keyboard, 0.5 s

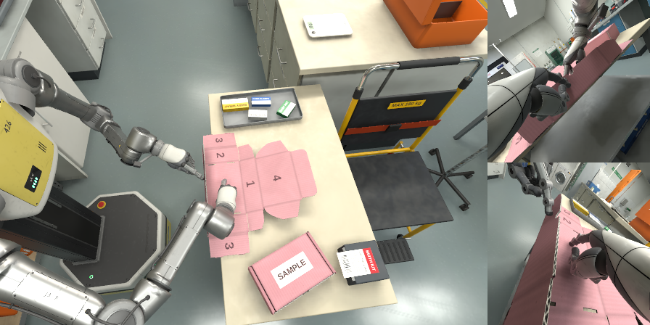R -66 975 370, 2 98 18, 13 -18 97, 0, tips 27 85 101, 32 126 128, 6 43 70, -10 40 64. L -208 946 471, 43 89 -14, -85 45 29, 0, tips 27 -86 102, 32 -115 132, 6 -44 71, -11 -41 63. Base. Camera 1728, 0 88 48, 100 0 0

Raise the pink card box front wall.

R> index -1 -7 1 L> a26 f3 w47 i1 e13 j1 index 0 -4 -2
